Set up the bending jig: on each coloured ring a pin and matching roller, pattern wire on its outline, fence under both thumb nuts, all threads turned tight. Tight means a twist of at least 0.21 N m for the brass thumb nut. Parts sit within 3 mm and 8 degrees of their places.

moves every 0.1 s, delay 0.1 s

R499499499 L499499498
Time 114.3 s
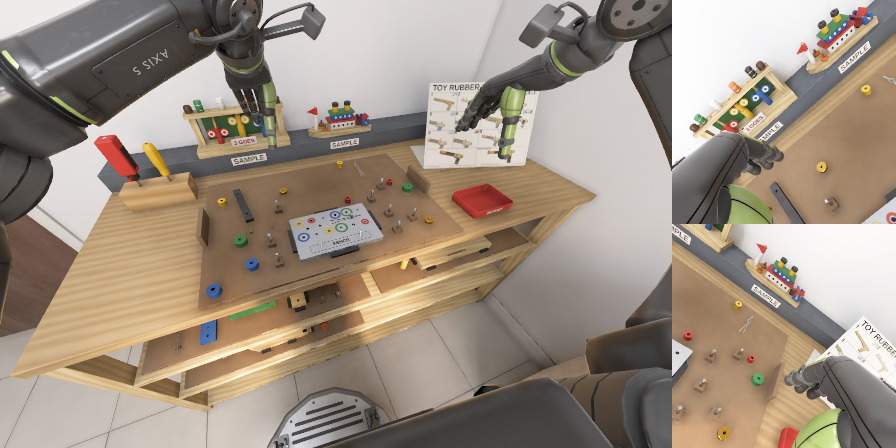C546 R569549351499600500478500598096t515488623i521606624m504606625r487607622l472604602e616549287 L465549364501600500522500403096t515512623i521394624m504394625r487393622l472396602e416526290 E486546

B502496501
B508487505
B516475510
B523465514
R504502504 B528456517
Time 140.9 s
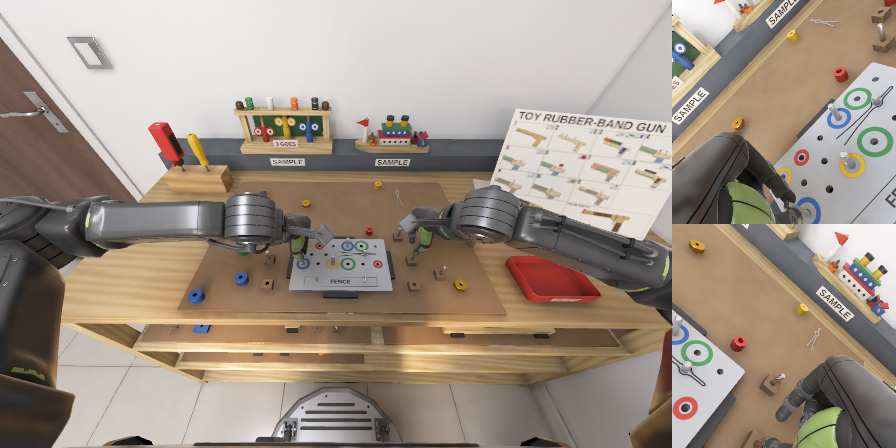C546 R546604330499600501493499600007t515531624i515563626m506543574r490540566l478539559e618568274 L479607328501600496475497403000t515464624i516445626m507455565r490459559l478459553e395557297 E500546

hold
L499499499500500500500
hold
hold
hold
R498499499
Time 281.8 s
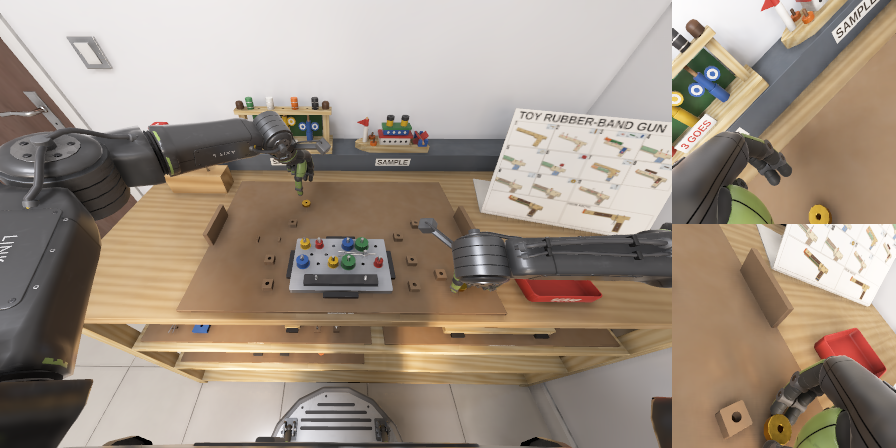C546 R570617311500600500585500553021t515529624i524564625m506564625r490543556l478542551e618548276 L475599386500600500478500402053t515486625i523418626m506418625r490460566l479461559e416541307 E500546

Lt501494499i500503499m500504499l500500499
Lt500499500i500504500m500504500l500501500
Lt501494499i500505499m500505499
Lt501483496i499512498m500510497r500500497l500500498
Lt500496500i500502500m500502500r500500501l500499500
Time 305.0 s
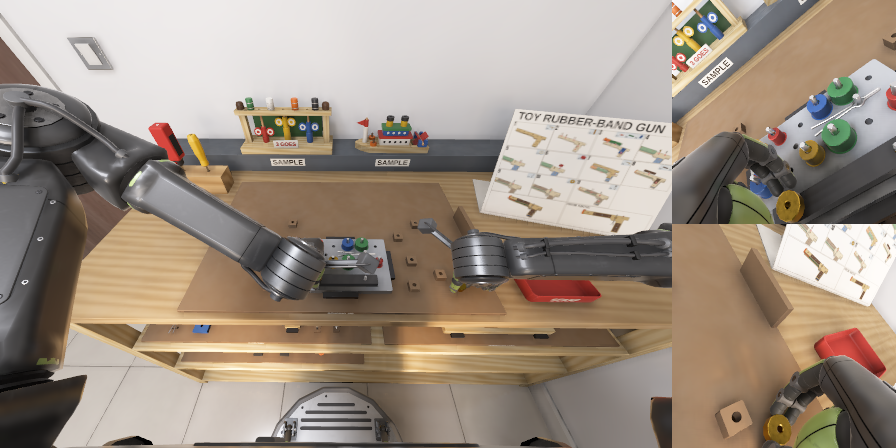C546 R570617312500600500585500553021t516528624i523564625m506564625r490543556l478542551e618548276 L487611316500600501514501401031t514476624i524431625m506430625r490458559l478459554e422529306 E500546

Rr500500501 L499499499501446500500r500501505l501501504e543505508
Rm500496499 L499499499501447500500
Rt500509498 L499499499501447500500l500500502
Rt500510497i500496499m500495498 L499500499501447500500r500500501l500500501e521506502
Rr500500499 L499499499501448499500
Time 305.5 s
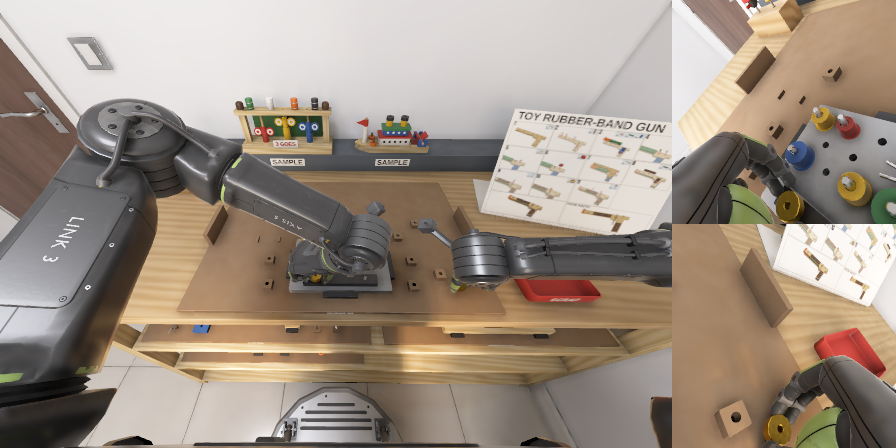C546 R570617312500600500585500553021t516528624i523564625m506564625r490543557l478542551e617548276 L487611316499600501592501461031t515476624i524430625m506430625r490460565l478461559e442534311 E500546

L499499499501447499500
Rt500510498 L499500499500447499500
Rt500511498i499495499m500494498 L499499499501448499500e493509502
Rt500512497 L498499498501447499500
L498500498501447499500
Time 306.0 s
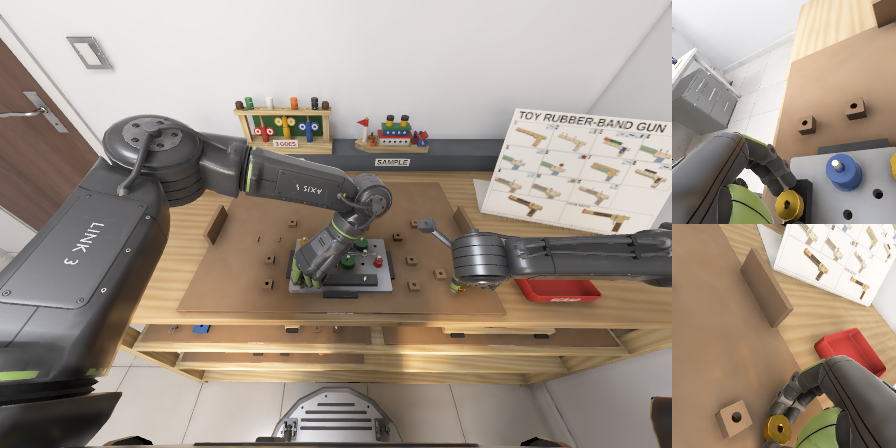C546 R570617312500600500585500553021t515528624i524564625m506564625r490543556l478542551e617548276 L487610316499600502581500558031t515476624i524430625m506430625r490460566l478461559e444538311 E500546

Rt500510497 L499500499501447499500
Rt501509498i499496499m500495498 L499499499501448499500
Rt501508498 L499499498501447499500e465500495
Ri499497499 L499499498501448499500
Rm500496499 L499499498501447499500
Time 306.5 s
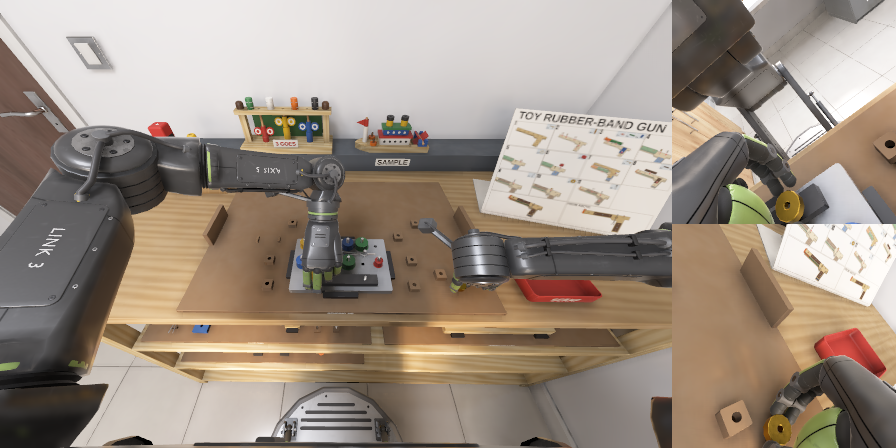C546 R570617312500600500585500553021t516528624i523564625m506564625r490543556l478542551e618548276 L488611316499600502493498600031t515476624i524430625m506430625r490460566l478461559e429541311 E500546

Rt500508498 L498500498501446499500
L498500498501447499500e459488481
L499499498501450499500t500495500i500503500m500505500
L500498498501466499500i500504500
L500499499501485499500t500495500m500505500
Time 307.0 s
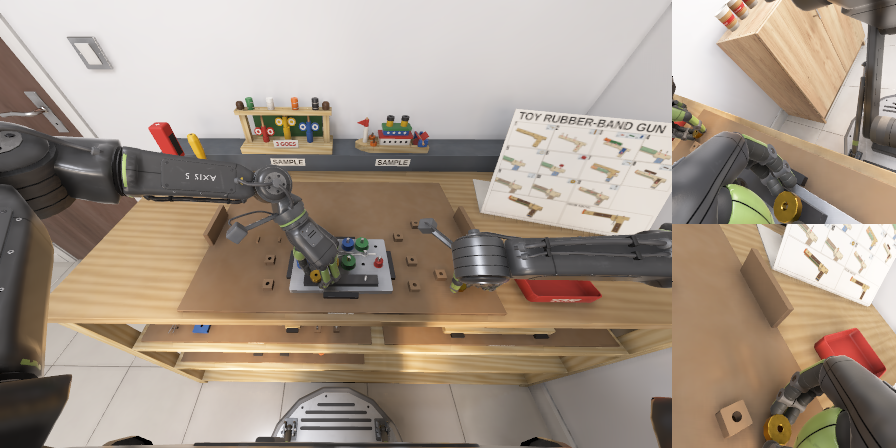C546 R570617312500600500585500553021t516528624i523564625m506565626r490543556l478542551e618548276 L487611316499600501414499551028t515474624i524431625m506432625r490460566l478461559e407536302 E500546

Lt500501500i500504500m500503500
L500500499500499500500t501495499i499501500m500502499
Lt501482495i499506499m500507497r500500498l501500498
L499499499500503500500t503472490i498510497m500512495r500500497
L499499499500522500500t502473490l501500497
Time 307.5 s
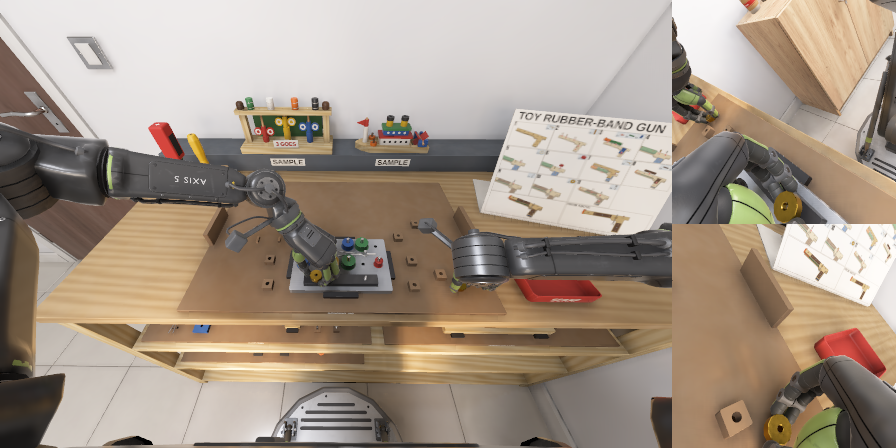C546 R570617312500600500585500553021t515528624i523564625m506565626r490543556l478542551e618548276 L487611316499600501410499544021t515472624i523436625m506435625r490460565l479461558e405534301 E500546

L500499499500543500500t502476492i499509497m500513495r500500497
L500498499499553501500t500478493i499508497r500500497l501500498
L501498499499555501500t500480494i499507498m499511496l501500498
L500498499499555501500t499482495i499505499m499509497r500500497l500500498
L500498499500555501500t499484495i499504499m499508497l500500498
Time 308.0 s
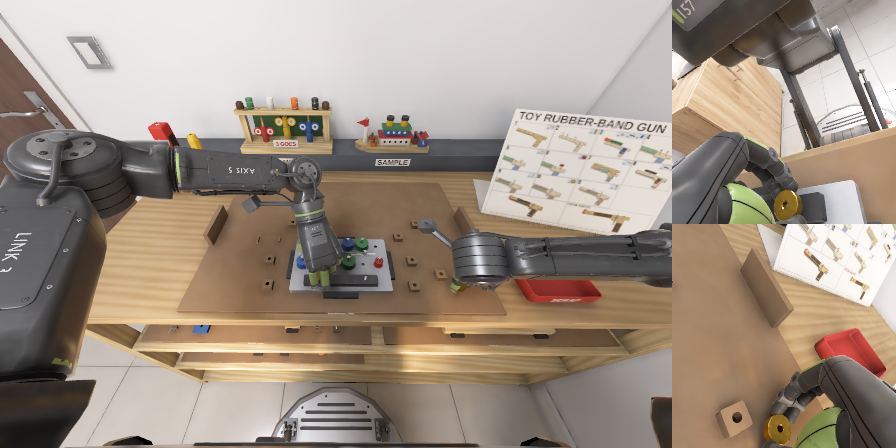C546 R570617311500600500585500553021t515528624i523564625m506565626r490543556l478542551e618548276 L487611316500600501473498596020t517471624i523437625m506436625r490460561l479461555e419541308 E500546

L500498498499555501500t498486496m500507497r500499497l500500498e544498508
L500498498499555501500t497488497i500503499m500506498l500499498
L500498498499555501500t497489497r500499498
L500498498500556501500t497489497i500502499r500499498l500499499
L500498498500556501500t496490497r500499499l500499499
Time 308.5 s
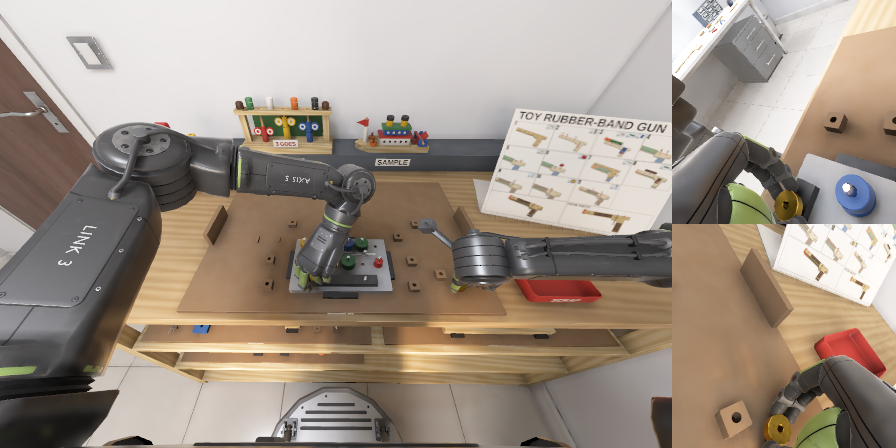C546 R570617311500600500585500553021t515528624i523564625m506564626r490543556l478542551e618548276 L487611316500600501569499572021t517471625i524436625m506436625r490459557l478460552e439541312 E500546

L499498498499556501500m500505498r500499499e515487497
L499498499499555501500m500506498r500498499l500499499e513475494
L499498498500555502500t497488496i499503499
Rm500495498 L498498498500555502500t497487496i499504499m500508497e498479494
L498498499499556501500
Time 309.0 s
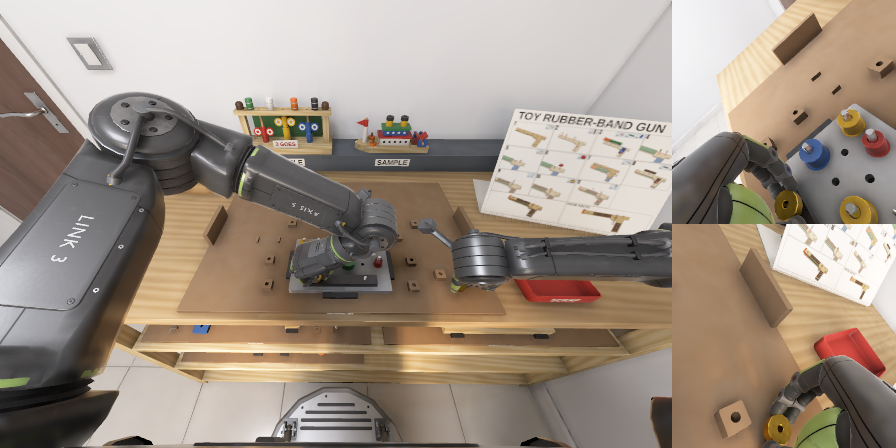C546 R570617311500600500585500553021t515528624i523564625m506564626r490543556l478542551e617548276 L487611316499600501597501476021t516471624i524436625m506435626r490457556l478458551e446532310 E500546

L498498499499555501500t497486496i499505499m500509496e477492497
L498498498500554501500t498485496
L497498499500555500500
Rt500510498i500496499m500494498 L497498499500556500500
L498498499500555501500e452490485
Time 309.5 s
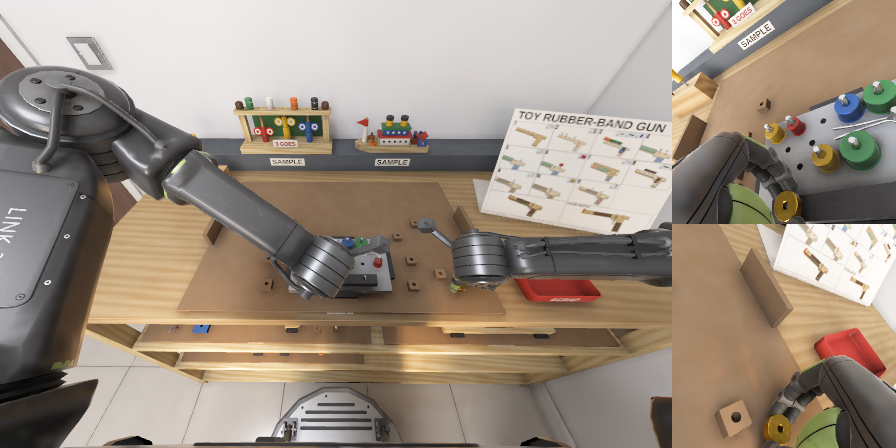C546 R570617312500600500585500553021t515528624i523564625m506564625r490543556l478542551e617548276 L487611316500600501529501404020t516471624i523437625m506436625r490457556l478458551e433526307 E500546

L498498499500556501500t497486496i500503499m500507497
Ri499496499 L498499499499555501500t497487496
L497499499500552500500i500502499e459493477
L498498500501534499500
Rt500508498i499497499m500495498 L498498500501513500500i499503500m500508497
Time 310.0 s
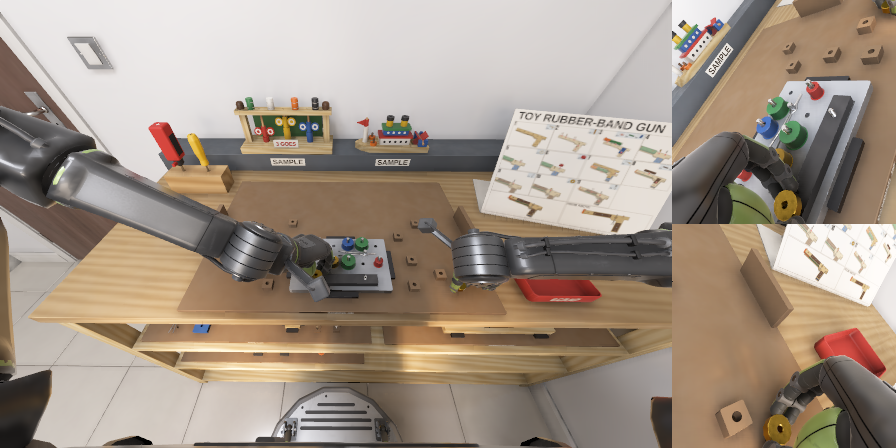C546 R570617312500600500585500553021t515528624i524564625m506564625r490543556l478542551e618548277 L488611316499600501436501423021t515471624i524436624m506435625r490457556l478458551e408522298 E500546

L499498500500503500500t498486496i499504499m500509496
Li499505499m500510496
Rt501509498
Rt501510497i500496499 Lt498489497i499503499m500507497
Rm500494498 L498498500500498500500t499496499i500501500m500503499e497504500
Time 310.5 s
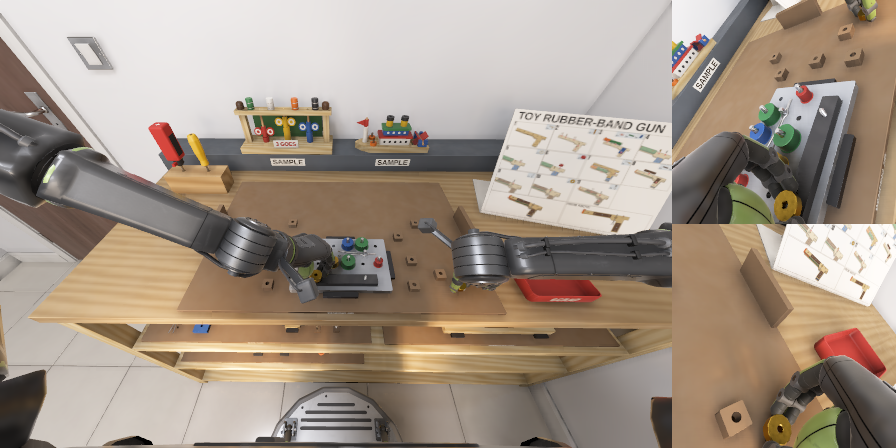C546 R570617312500600500585500553021t516528624i523564625m506564625r490543556l478542551e618548276 L488611316499600501431500427020t515471624i524437625m506435625r490457556l478458551e406521297 E500546

Rt500511497 L498499500500496500500t500501500i500499500m500499500e496508502
Rt500512497i499495499 L499499500501495500500t500503500i500497500m500497500e497509503
Rt501513496m499493497 L499499500501493500500t500504500i500495500m500496500
L498499500500477500500
Rt501513497 L499498499500458499500i500499500
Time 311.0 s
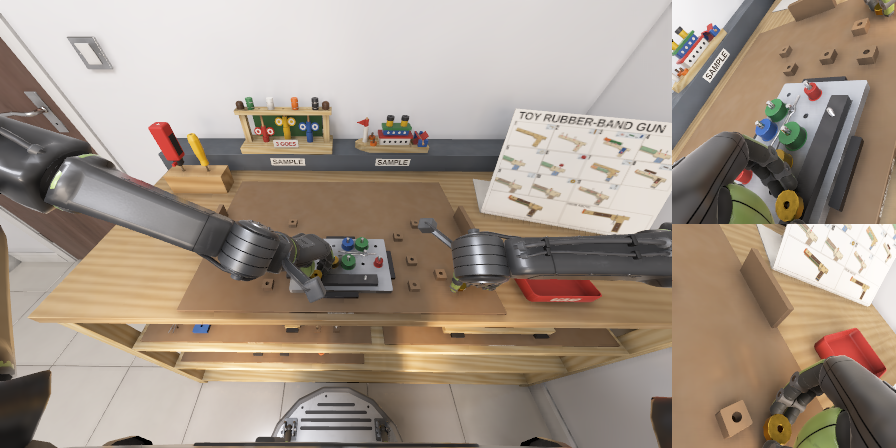C546 R570617312500600500585500553020t516529624i524564625m506564625r490543556l478542551e618548276 L487611316499600501441501419028t515475624i524433625m506431626r490457556l478458551e406525298 E500546

Rt501512497i499494498 L501499499501448499500t500501500i500499500m500499500r500502504l501502504
L501499499501446499500t500501500l500501503
L500499499501446500500i500498501r500502507l501502506e553505517
L499499499501446500500r500500504
L499499498501446500500r500500503l500500503e544505508
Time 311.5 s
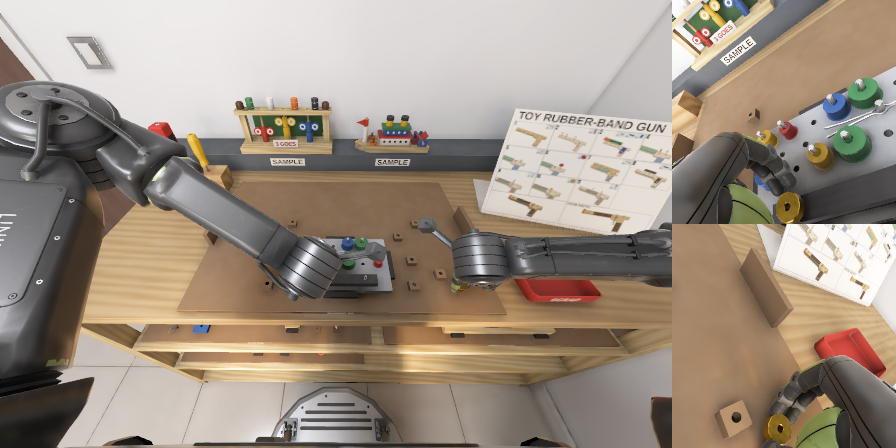C546 R570617312500600500585500553020t516529624i524564625m506564625r490543556l478542551e618548276 L487611316500600501534501406031t515476624i524430625m506430626r490459561l478460555e427529308 E500546

L499499498501447500500r500500502l500500502
L499499499501447500500l500500502
L498500499500447500500r500500502e520507502
L499499499501447499500
L500499499501447499500r500500502
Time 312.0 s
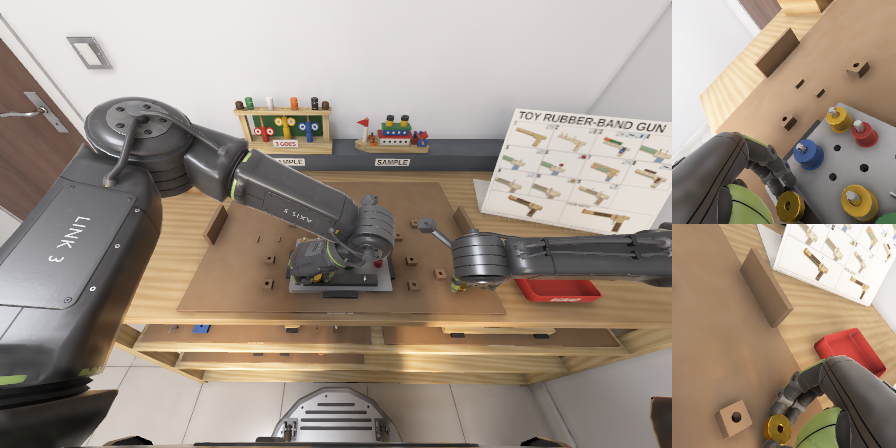C546 R570617312500600500585500553020t516529624i524564625m506564625r490543556l478542551e617548276 L487611316499600501598501480032t515476624i524430626m506430626r490459564l478461559e444533310 E500546

L499500499500447499500r500501501
L498499499501448499500
L498499499501447499500e487508502
Rt500513497 L499500498501447499500
L499499498501447499500
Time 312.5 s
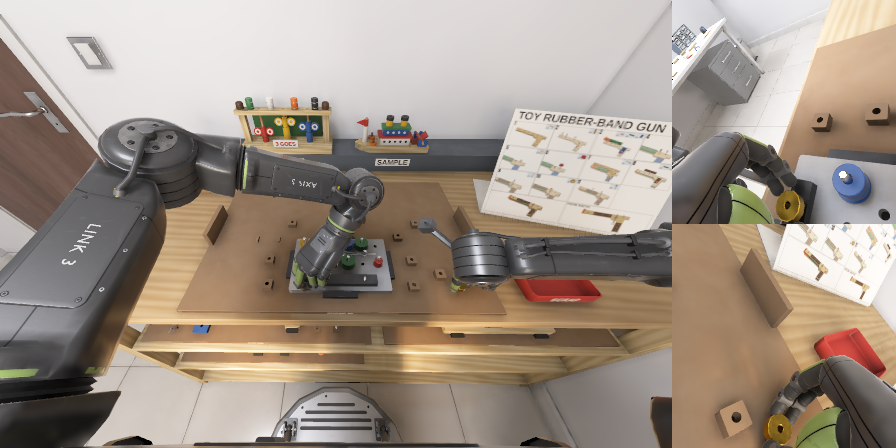C546 R570617312500600500585500553020t516529624i524564625m506564625r490543556l478542551e617548276 L487611316499600501568499573032t515476624i524430626m506430626r490460566l478461559e442539312 E500546

L499499498501447499500
L498500499501448499500e465501495
Rt500512497i499495499m500494498 L498500499501447499500
Rt500511497 L499499498501447499500
Ri499496499 L499499498501447499500
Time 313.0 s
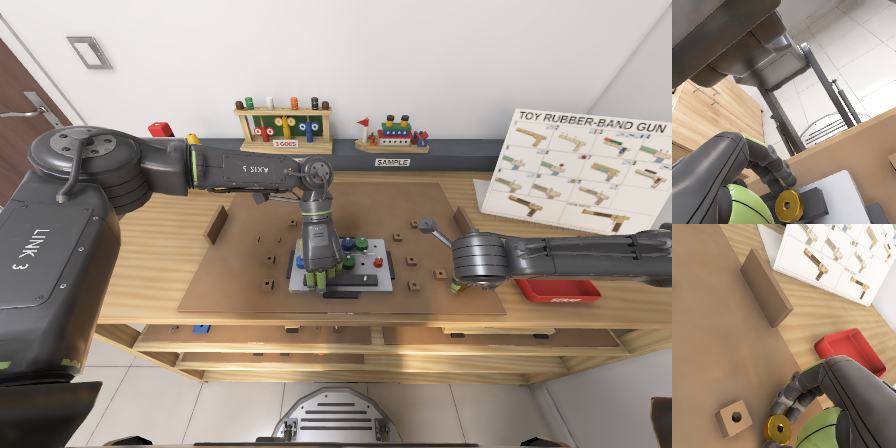C546 R570617312500600500585500553020t515529624i523564625m506564625r490543556l478542551e618548276 L487611316499600502473498596032t515476624i524430626m506430626r490460566l478461559e424541310 E500546

Rt500510497 L499499498501446499500e460487481
Rt500509497m500495498 L499499498501449499500t500495500i500506500m500505500
Rt500509498 L499499498501466499500m500506500
Rt500510497 L499499498500485499500i500506500
Rt500513497i499495499m500493498 Lt500497499i499503499m500502499
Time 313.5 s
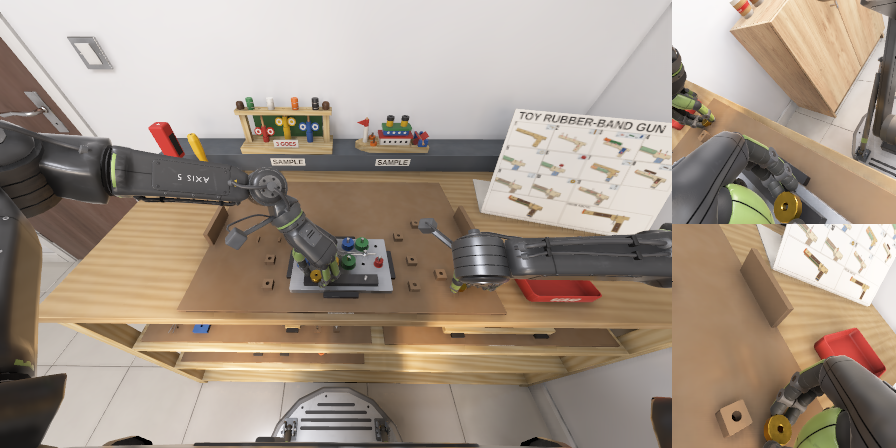C546 R570617312500600500585500553021t515528624i523564625m506564625r490543556l478542551e618548276 L487611316499600501411499545024t515473624i524435626m506434626r490460566l478461559e406534301 E500546

Lt502486496i499507498m500506497r500500498l501500499
L500499499501500500500t502477492i498510496m499510495r500500497l501500497
L500499499501502500500t502478493
Rt501511497m500494497 L500499499500521500500t502481494r500500497
Rt501509498i500496499m500494498 L500498499499543501500t502483495i499508498m500508497r500500497l500500498
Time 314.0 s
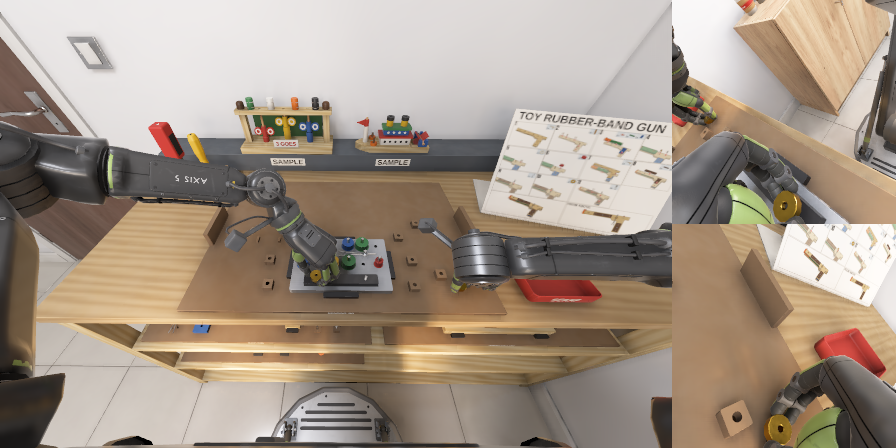C546 R570617312500600500585500553020t515529624i523564625m506564626r490543556l478542551e618548276 L487611316499600502413498549020t515471624i523437625m505435625r491460563l479461556e405534301 E500546

Rt501508498m501495498 L500498499499553501500t501485496i499507498m501507498l500500498
L500498499499554500500t501483495i499508498m500508498r500500497l500499498
Rt500508498i499497499 L500498499499555500500t500482494m500508497l500499498
L500498499499556501500r499499497l500499498e547501512
Rt501508498 L500498499500555501500t499483495m500507497l500499498
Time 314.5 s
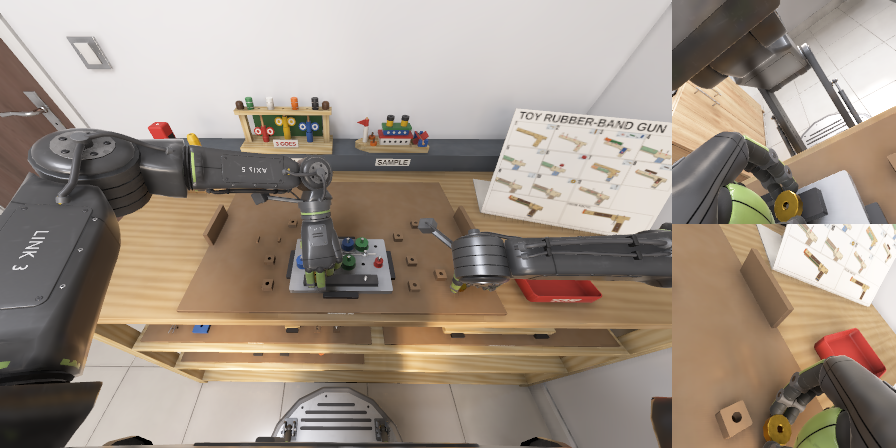C546 R570617311500600500585500553021t515528624i523564625m507564625r490543556l478542551e618548276 L487611316500600501493499600020t516471624i523437625m506436625r491460559l479460553e423541309 E500546

L500498499500555501500t499485496i499507498m500506498l500499498
Rt501509498 L500498499500556501500t499486496r500499499
Rt501510498m499495498 L500498499499556501500i499506498
Ri500496499 L500498499499556502500t498487497m500505498r500499499
L500498498500555501500t498488497r500499499e515487497
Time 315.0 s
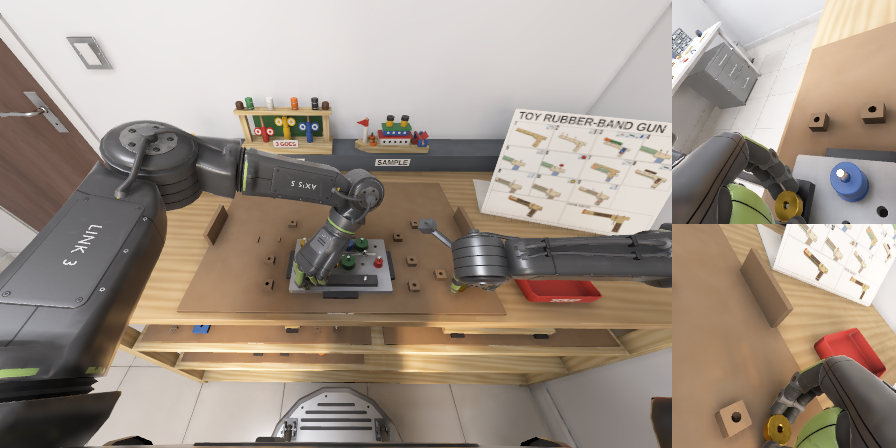C546 R570617311500600500585500553021t516528624i523564625m506564625r490543556l478542551e618548276 L487611316500600501583500556020t516471624i523437625m506436625r490459557l478459551e442540312 E500546

L499498498500555501500
L499498498500556501500t498489497r500499499
L499498499500556501500t497489497i499506498
Rt500509498 L498498499500555501500
Rt500508498i499497499 L498498498499555501500
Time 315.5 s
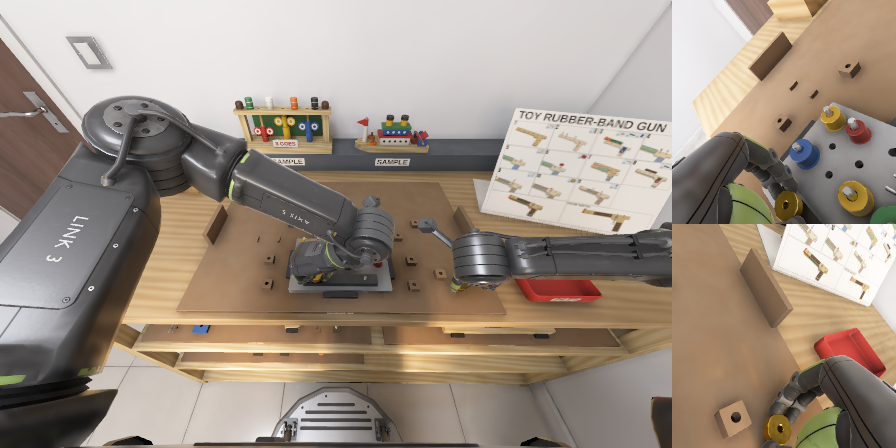C546 R570617312500600500585500553021t516528624i524564625m506564625r490543556l478542551e617548276 L487611316500600501590501456020t515471624i523437625m506435625r490457556l478459551e444533310 E500546

Rm500496499 L498498498499554501500e474483493
L498498499500555501500
L498498499500556501500
L498498499500555500500
L498498499500555500500e447494481
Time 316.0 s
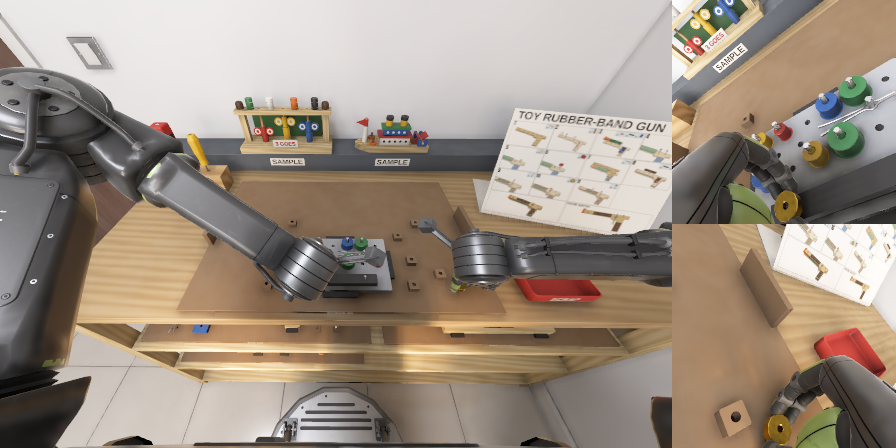C546 R570617312500600500585500553021t516528624i523564625m506564626r490543556l478542551e617548277 L487611316499600501508501400020t515472624i523437625m506435625r490457556l478459551e427526307 E500546

L498498499500556501500
L498498499500553501500
L498498499500534499500
L498498500500513499500
hold
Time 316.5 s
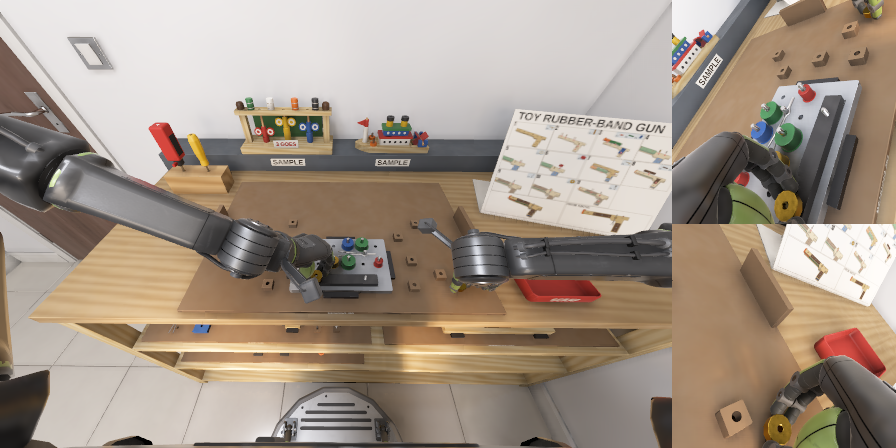C546 R570617312500600500585500553021t515528624i523564625m506564626r490543556l478542551e618548276 L488611316499600501432500426020t515471624i523437625m506435625r490457556l478459551e406524297 E500546

hold
L498498500501498499500t499490497i500505499m500505498
L498498500501496499500t499496499i500502499m500502499
L498499500500495500500t500501500i500499500m500499500
L499499500500492500500t500503500i499497500m500497500e506498502
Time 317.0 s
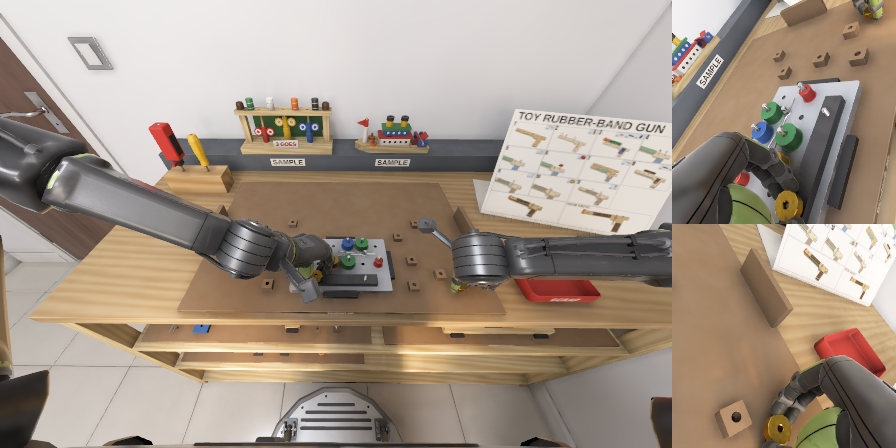C546 R570617312500600500585500553021t515528624i523564625m506564626r490543556l478542551e618548277 L488611316499600501434501425021t515472624i524436625m506435625r490457556l478459551e405524297 E500546

L499499500501476500500t500505500i499495500m500495500
L499499499501458499500m500496500
L500499499501451499500t500502500r500500501e542504522
L500499499501449499500i500498500r500503503l501502503
L500498499501450500500r500502506l500502505e549504515
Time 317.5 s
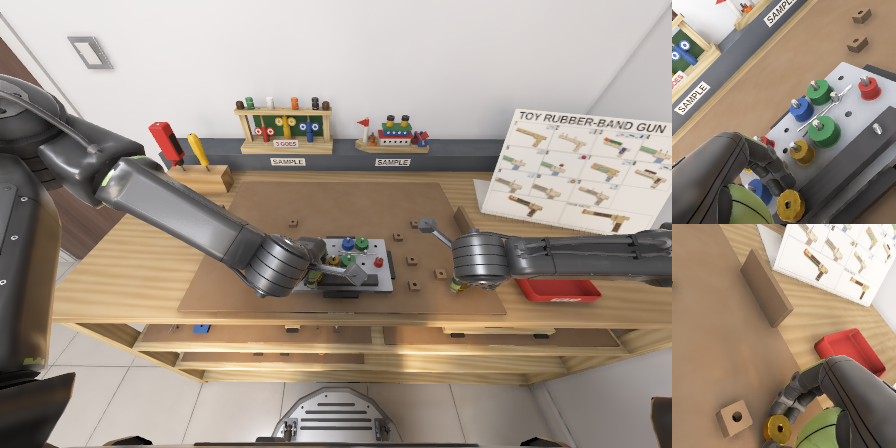C546 R570617312500600500585500553021t515528624i523564625m506564626r490543556l478542551e618548276 L487611316500600501492501400031t515477624i523431625m506430625r490458556l478459551e417526304 E500546

L499499499501449500500r500501504l500501504
L499499499501449500500r500500503l500500502
L499499499501450499500r500500502l500500502
Rt500509498m500495498 L499500499500450499500e525512505
L499500499500450500500r500500502e521507503
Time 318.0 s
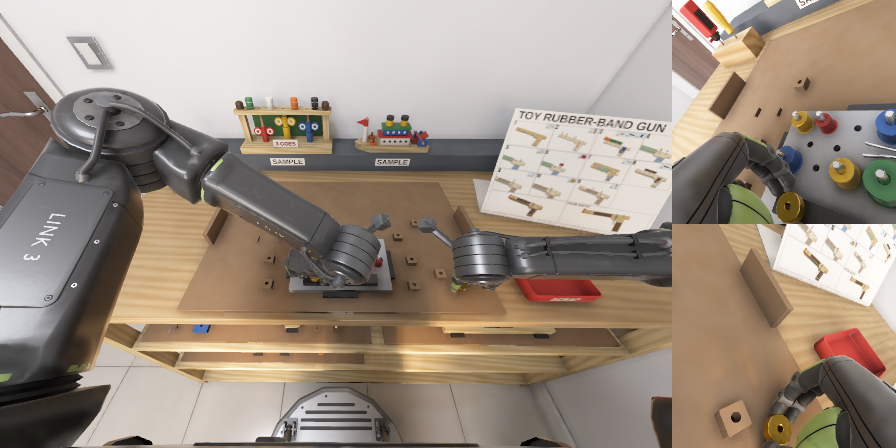C546 R570617312500600500585500553021t515528624i523564625m506564626r490543556l478542551e618548276 L487611316500600502578501437032t515477624i523430625m506430625r490460562l478460556e439531310 E500546

L499499499501450500500r500500502l501500502e519500500
L499499498501450499500r500500502
L499499499501450499500r500500502
L498500499500450499500r500500502l500500501e497510503
L498499499501450499500
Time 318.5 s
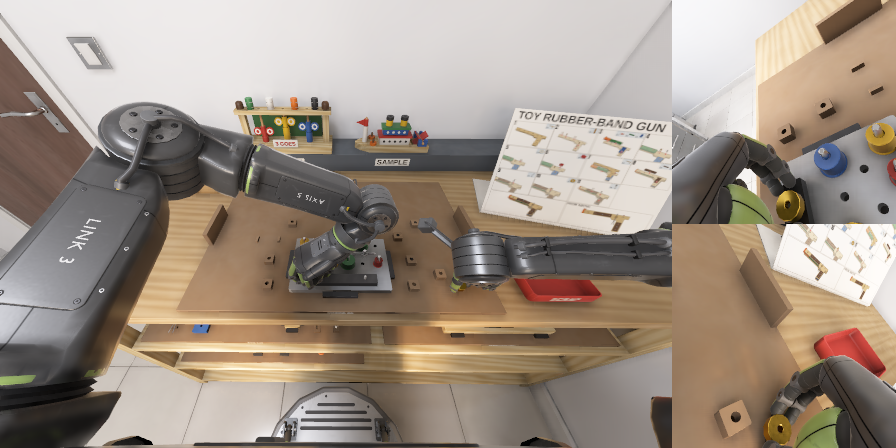C546 R570617312500600500585500553021t515528624i523564625m506564625r490543556l478542551e617548276 L487611316499600501596500529032t515477624i523430625m506430625r490460565l479461559e446535311 E500546

L499499499501450499500
L499500498501450499500
L499500498501451499500
L499499499501451499500
L499499499501450499500
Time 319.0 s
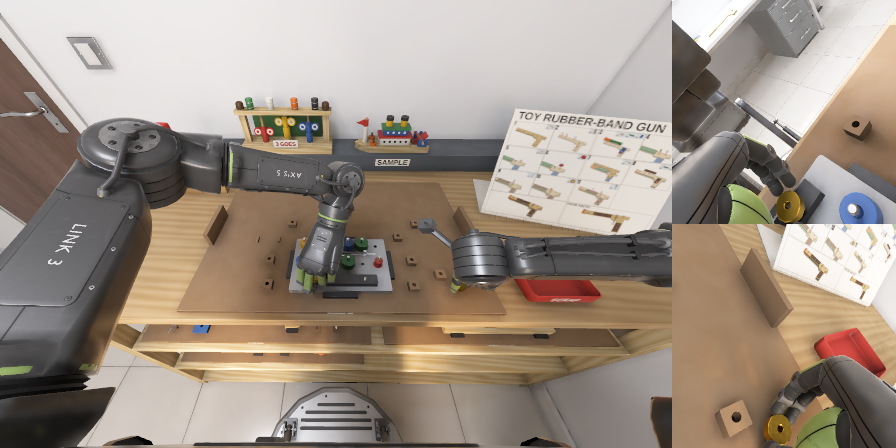C546 R570617312500600500585500553021t515528624i523564625m506564625r490543556l478542551e618548276 L487611316499600502531499595032t515477624i523430625m506430625r490460566l479461559e436539311 E500546

L499499498501450499500
L499499498501450499500
L499499498501449499500
L499500498500453499500t500495500i501504500m500505500
L499499499500470499500
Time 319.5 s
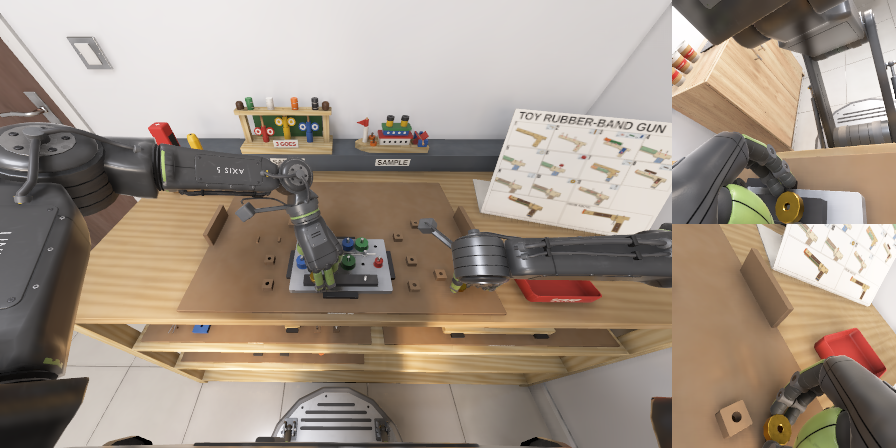C546 R570617312500600500585500553021t515528624i523564625m506564625r490543556l478542551e618548276 L488611316499600501440498580032t515477624i523430625m506430625r490460566l479461559e416538307 E500546

L499499499501487499500m500505500
Lt501500500m500501500
L500499499500500500500t501491498i499503499m500503498r500500499
Lt502479494i498508498m500509496r500500497l500500498
L499499498500504500500t503473491i498511497m500512495l501500497
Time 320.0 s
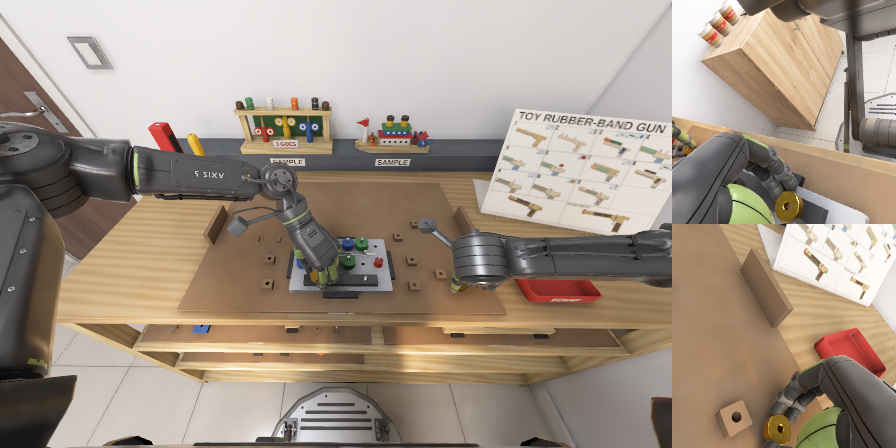C546 R570617312500600500585500553021t515528624i523564625m506564625r490543556l478542551e618548276 L487611316499600501425499566022t515473624i524435625m506435625r490460566l479461559e409537304 E500546

L499499498500522500500t503473490i499510497r500500497
L500499498500542501500t503473489i499511496m500512495r500500497l501499498
L500499498499551501500t502474490m499513495r500500497l501500498
L500499498499552501500t502477492i498510497m499512496r500500497l500500498
L499498498499553501500t501479493i498509498m499511496r500500497l500500498
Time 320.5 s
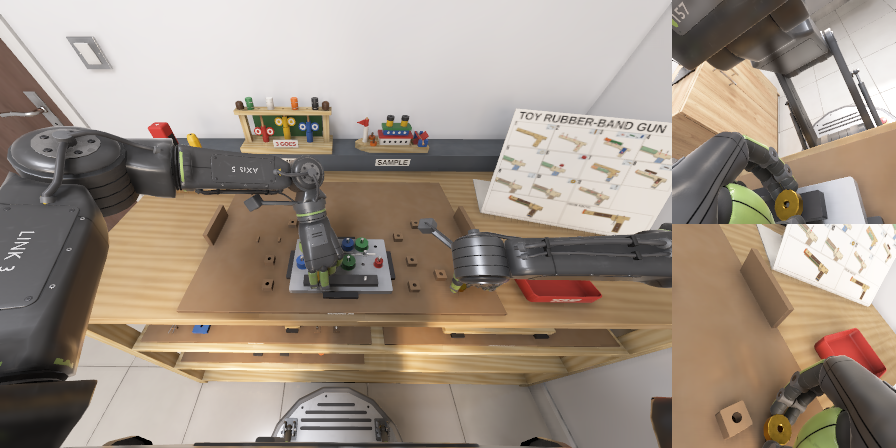C546 R570617311500600500585500553021t515528624i523564625m506564625r490543556l478542551e618548276 L487611316500600502476498597019t516471624i524437624m506436624r490460561l479460555e420540308 E500546

L499498498499553501500t500481494i499508498m500509497l500500498
L499498499499552501500t500482494i499507498m501507497r500499497l500499498e537496504
L499498499499553501500t499484495i499506498l500499498
L499498499500553501500t499486496i499505499m501506498
L499498499500552501500t499488497i499504499m500506498r499499499l500499499
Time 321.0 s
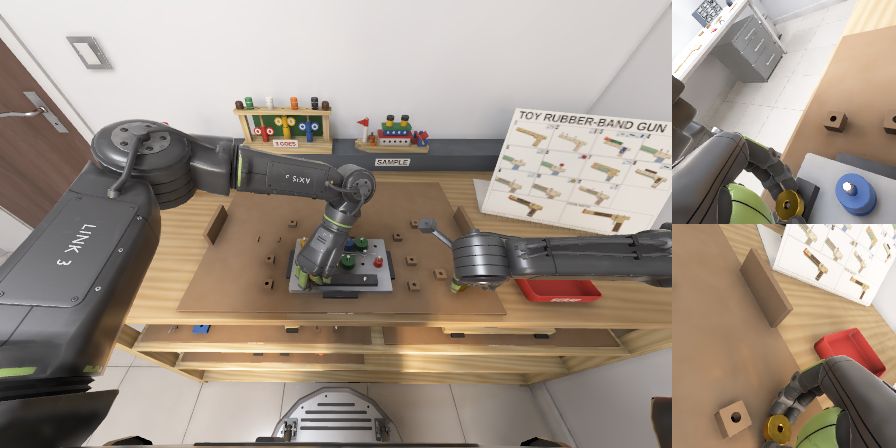C546 R570617311500600500585500553021t515528624i523564625m506564625r490543556l478542551e618548276 L487611316500600501569499572020t516471624i523436625m506436625r491459557l479459552e439540312 E500546

L499498499500552501500l500499499
L499498499499551502500t499488497m500505498r499499499
L499498499499551501500t499489497i500504499r500498499e503487497
L499498499500551501500
L499499499500551501500t498489497
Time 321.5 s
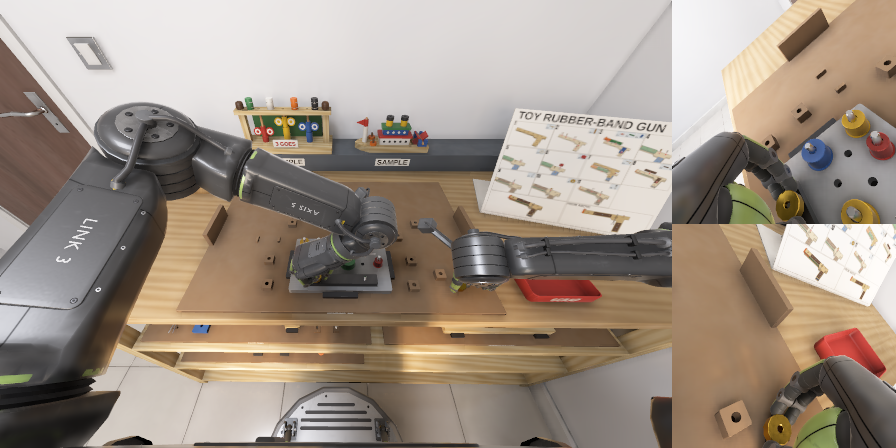C546 R570617312500600500585500553021t515528624i523564625m506564625r490543556l478542551e617548276 L487611316500600501598500481021t516472624i523436625m506436625r490457556l478458551e445535311 E500546

L499499499499551501500
L499498500499551501500
L498498500499551500500e471485492
L498499499500551500500
L499499499500551500500
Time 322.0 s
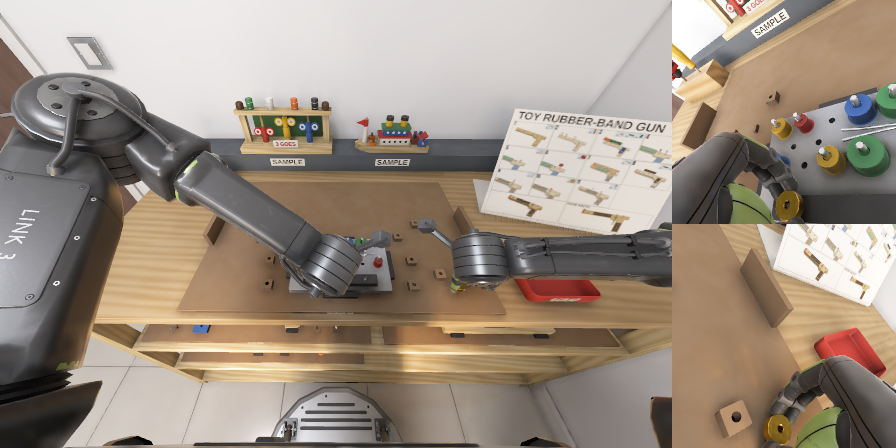C546 R570617312500600500585500553021t515528624i523564625m506564625r490543556l478542551e617548277 L487611316500600501539501408021t515472624i524436625m507436625r490457556l478458551e435528308 E500546

L499499499499551501500
L499499499499551501500t500488497m499506498e451496482
L499499499499551500500
L499499499499548500500i499505499m500507498e463493478
L499499500500530499500i499505498
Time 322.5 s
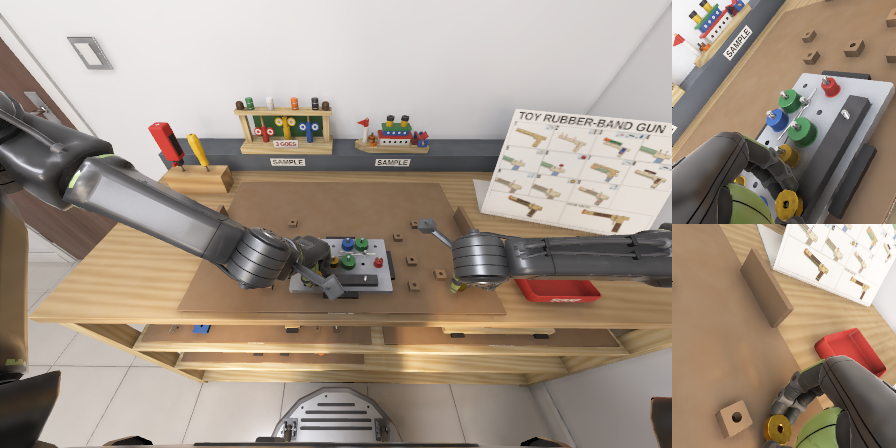C546 R570617312500600500585500553021t515528624i523564625m506564625r490543556l478542551e618548276 L488611315498600501445500416020t515471624i524436625m506435625r490457556l478458551e410524300 E500546

L499498500500510499500t500489497
Lt500490497
hold
Lt500492498i499504499m499506498
L499499499500497500500t500497500i500501500m500502500
L499499499500496500500t500501500i500499500m500499500e498505502
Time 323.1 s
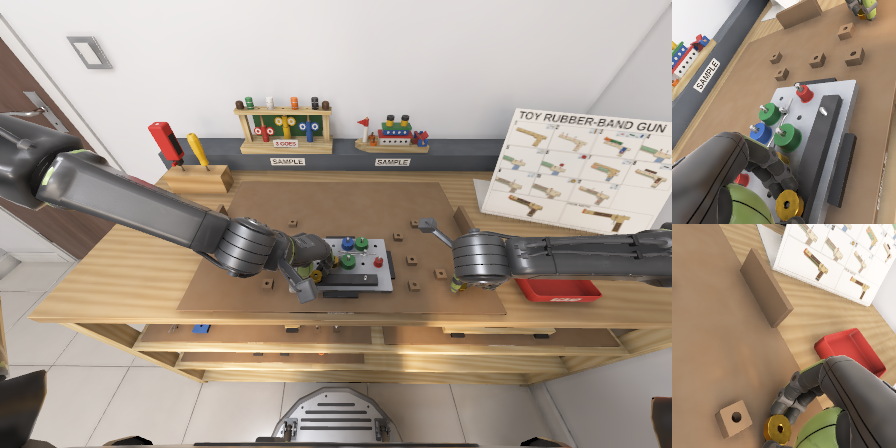C546 R570617312500600500585500553021t515528624i523564625m506564625r490543556l478542551e618548276 L487611316499600502431501427021t515471624i524436625m506435626r490457556l478458551e405523296 E500546

L500499500500496500500t500503500i500497500m500496500e497509503
L499499500500492499500t500504500i500495500m500495500e499510504
L499499499500475499500m500496500
L499499499500457500500i500498500m500497500r500501501l500501501
L500499499501450500500r500501502
